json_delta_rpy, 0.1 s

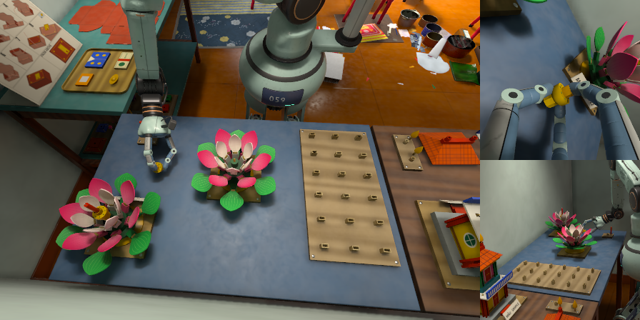R 369 -388 43, 83 13 -53, 34 -88 32, 25, tips 0 -19 146, 18 11 146, -18 10 146. Base. Camera 687 -99 652, -50 -5 -86, -7 100 -1

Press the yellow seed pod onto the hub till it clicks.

{"arm": {"position": {"x": -0.3, "y": 0.7, "z": -0.9}, "rotation": {"roll": -1.1, "pitch": -3.4, "yaw": -1.1}, "grip": 0.07}}
